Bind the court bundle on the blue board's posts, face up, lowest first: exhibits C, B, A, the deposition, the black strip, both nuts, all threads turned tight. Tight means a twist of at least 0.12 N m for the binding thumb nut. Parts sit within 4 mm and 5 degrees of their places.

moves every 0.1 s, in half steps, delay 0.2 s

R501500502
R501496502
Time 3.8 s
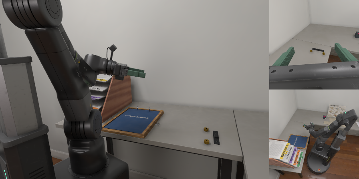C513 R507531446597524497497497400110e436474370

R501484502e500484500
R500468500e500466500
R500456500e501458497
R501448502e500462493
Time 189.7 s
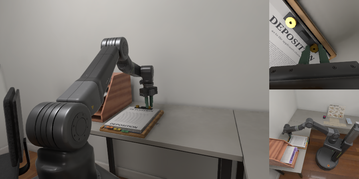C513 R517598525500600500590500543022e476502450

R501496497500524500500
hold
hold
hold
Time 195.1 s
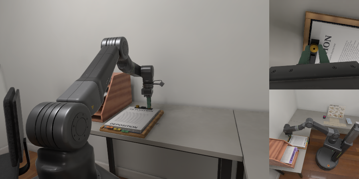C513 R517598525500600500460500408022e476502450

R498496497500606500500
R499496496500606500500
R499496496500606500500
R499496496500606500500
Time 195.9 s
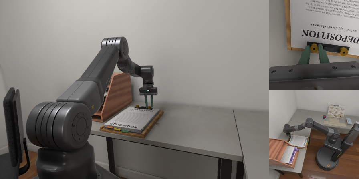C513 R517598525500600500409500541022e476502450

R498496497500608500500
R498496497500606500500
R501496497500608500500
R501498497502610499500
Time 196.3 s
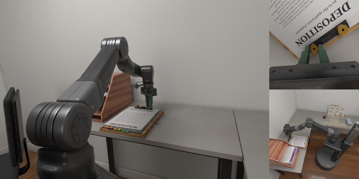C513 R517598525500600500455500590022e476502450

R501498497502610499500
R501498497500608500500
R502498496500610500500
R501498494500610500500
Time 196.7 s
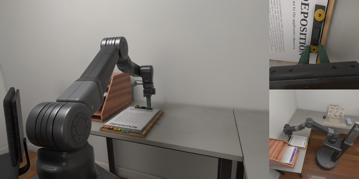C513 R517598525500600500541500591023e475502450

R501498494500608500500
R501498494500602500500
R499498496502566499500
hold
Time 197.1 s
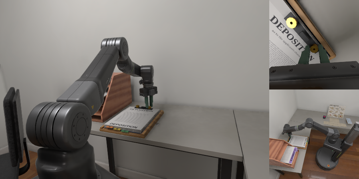C513 R517598525500600499593500536022e476502450

R499498498500508500500
hold
hold
R498498497501534502500
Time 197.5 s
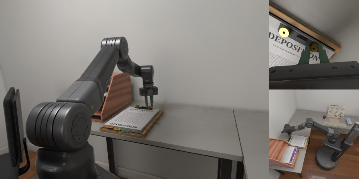C513 R517598525501600500598500518022e476502450

R498498497501558502500
R499498496500544500500
hold
hold
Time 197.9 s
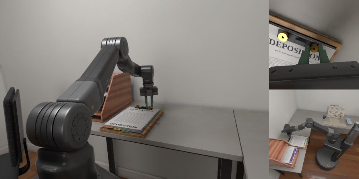C513 R517598525500600500600500494022e476502450

hold
R498498497500502500510
R498498497500502500507
hold
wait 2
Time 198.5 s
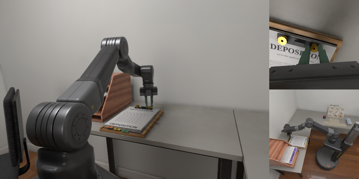C513 R517598525500600500600500491021e476502450

hold
R501486497
R501464497
R499440491500500500521
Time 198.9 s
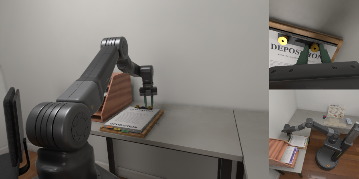C513 R517597525500600500600500490028e475501450

R491424479
R482424459
R469440434
R460458418
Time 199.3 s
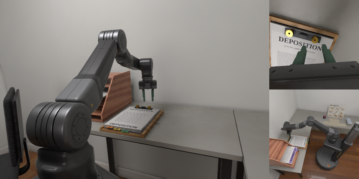C513 R516584522501600500600499490049e474495447

R459464412
R461466413
R462468417
R466474431
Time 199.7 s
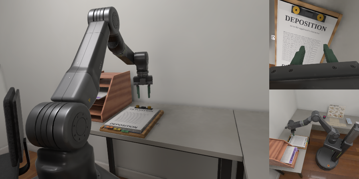C513 R506574502501600500600499490049e467471430

R476480449
R486488468
hold
hold
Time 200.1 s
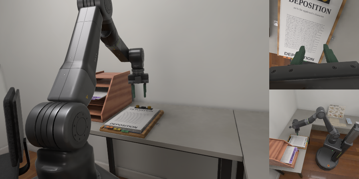C513 R501570491501600500600499490049e464463421

hold
hold
hold
hold
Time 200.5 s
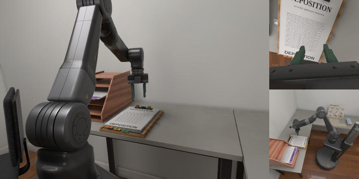C513 R501570491500600500600500490049e464463421

hold
hold
hold
hold
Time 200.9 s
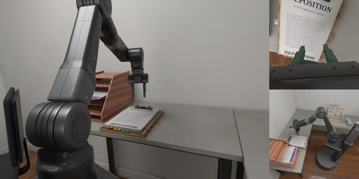C513 R501570491500600500600500490049e464463421

hold
hold
hold
hold
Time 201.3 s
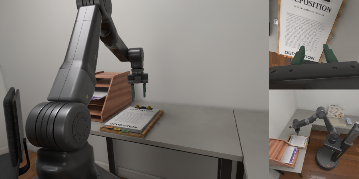C513 R501570491500600500600500490049e464463421

done
